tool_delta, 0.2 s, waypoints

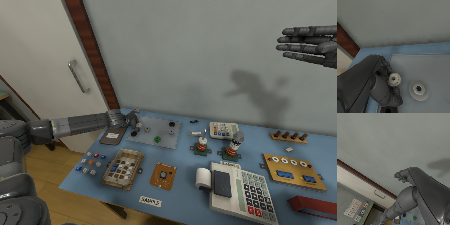R 263 62 283, -99 3 17, 17 1 99, 96, tips 15 -12 123, 21 106 124, 4 106 125, -13 107 122, -28 104 102. L -193 561 528, 35 93 9, 25 0 -97, 25, tips 16 -19 107, 16 -75 108, 7 -43 74, -10 -40 66, -22 -39 60. Camera 567, -1 65 76, 100 2 0

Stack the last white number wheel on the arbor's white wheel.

R500500500500500500500 L500500500500500500498t500497500i500503500m500500500l500500500
